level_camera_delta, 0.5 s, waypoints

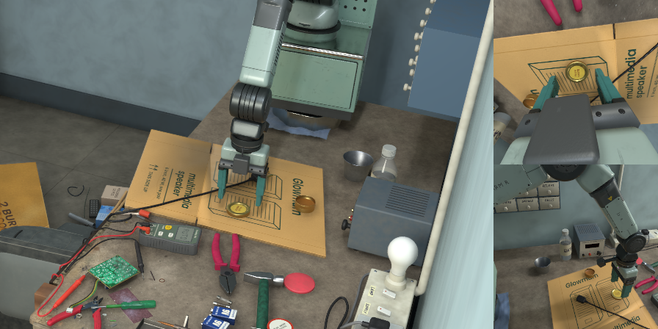R 78 952 1504, 0 100 0, -98 0 21, 72. Camera 1006, 5 50 86, 100 -10 0

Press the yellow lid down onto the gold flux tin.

R498526504
